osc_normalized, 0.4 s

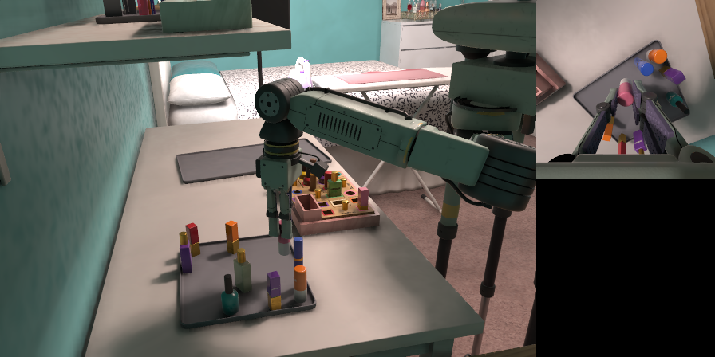R 685 -82 923, 1 0 -100, 79 61 1, 22. Base. Camera 1073 562 1344, -45 -80 -39, -86 50 -4

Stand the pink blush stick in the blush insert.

[-0.556, -0.251, 0.065, 0.000, -0.002, 0.214, 0.80, 0.000, 0.000, 0.000]
